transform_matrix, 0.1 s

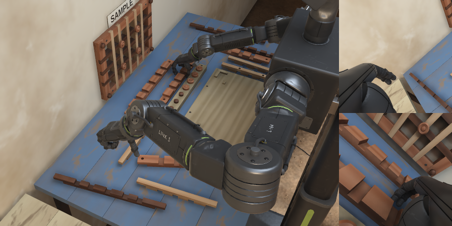R 558 -323 15, 0 0 -100, 100 -1 0, 42, tips 13 12 104, 20 66 105, 5 67 105, -8 34 55, -18 33 50. L 424 379 325, 0 0 -100, -100 0 0, 81, tips 13 11 103, 20 -89 104, 5 -89 105, -8 -34 56, -18 -33 50. Base. Camera 31 909 1102, 30 -64 -71, -90 -44 1
right matrix: 0.007 1.000 0.003 0.558 1.000 -0.007 0.004 -0.323 0.004 0.003 -1.000 0.015; gripper: 0.042; thumb: 0.013 0.012 0.104; index: 0.020 0.066 0.105; middle: 0.005 0.067 0.105; ring: -0.008 0.034 0.055; little: -0.018 0.033 0.050
left matrix: 0.002 -1.000 -0.001 0.424 -1.000 -0.002 -0.001 0.379 0.001 0.001 -1.000 0.325; gripper: 0.081; thumb: 0.013 0.011 0.103; index: 0.020 -0.089 0.104; middle: 0.005 -0.089 0.105; ring: -0.008 -0.034 0.056; little: -0.018 -0.033 0.050
base: 0.000 0.000 0.000

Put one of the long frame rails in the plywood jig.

right matrix: 0.007 1.000 0.005 0.558 1.000 -0.007 0.004 -0.324 0.004 0.005 -1.000 0.014; gripper: 0.038; thumb: 0.013 0.013 0.104; index: 0.020 0.062 0.105; middle: 0.005 0.063 0.105
left thumb: 0.013 0.010 0.103; index: 0.019 -0.089 0.104; little: -0.018 -0.033 0.051
